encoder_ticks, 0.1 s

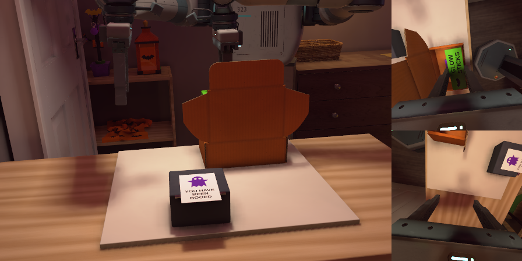R joints 98 21 -85 55 -92 101 -80, 779 -213 234, 2 -7 -100, 91 42 -1, 102. L joints 99 15 -90 97 99 -91 17, 571 -11 195, 0 0 -100, -91 -41 0, 44. Torso joints 640. Base. Camera 1596 251 470, -89 -31 -35, -31 95 -4
3162,2281,1077,2677,1000,3202,1136,102,3178,2217,1025,3150,3175,1008,2236,44,640,0,0,2048

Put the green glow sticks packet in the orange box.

3162,2283,1077,2682,1000,3202,1138,102,3107,2257,994,3190,3101,1049,2232,40,640,0,0,2048
